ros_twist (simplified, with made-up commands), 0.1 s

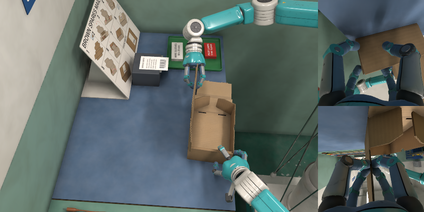R 573 -133 893, -8 83 -56, -67 37 64, 3, tips 0 -8 116, 8 0 117, 0 8 117, -9 0 118. L 464 124 831, 20 -78 -59, 83 45 -32, 59, tips 0 36 123, 36 0 123, 0 -36 123, -39 0 124. Base. Camera 641 736 1821, 5 -64 -77, -100 -7 0

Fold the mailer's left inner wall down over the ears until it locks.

right_twist: {linear: {x: 0.005, y: 0.000, z: 0.004}, angular: {x: 0.00, y: 0.00, z: 0.00}}
right_gripper: {position: 0.000}
right_thumb: {thumb_x: 0.000, thumb_y: 0.000, thumb_z: 0.000}
right_index: {index_x: 0.000, index_y: 0.000, index_z: 0.000}
right_middle: {middle_x: 0.000, middle_y: 0.000, middle_z: 0.000}
right_ring: {ring_x: 0.000, ring_y: 0.000, ring_z: 0.000}
left_twist: {linear: {x: 0.000, y: 0.000, z: 0.000}, angular: {x: 0.00, y: 0.00, z: 0.00}}
left_gripper: {position: 0.057}
left_thumb: {thumb_x: 0.000, thumb_y: 0.000, thumb_z: 0.000}
left_index: {index_x: 0.000, index_y: 0.000, index_z: 0.000}
left_middle: {middle_x: 0.000, middle_y: 0.000, middle_z: 0.000}
left_ring: {ring_x: 0.019, ring_y: 0.000, ring_z: -0.005}
cmd_vel: {linear: {x: 0.000, y: 0.000}, angular: {z: 0.00}}
